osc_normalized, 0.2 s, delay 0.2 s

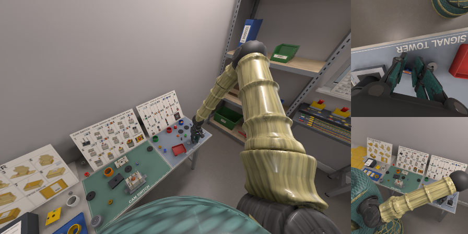R 648 -406 27, 0 0 -100, 10 99 0, 23. Base. Camera 128 -32 838, 70 -27 -66, -36 -93 0

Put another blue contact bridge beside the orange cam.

[-0.004, 0.002, 0.070, 0.000, 0.000, 0.000, 0.76, 0.000, 0.000, 0.000]
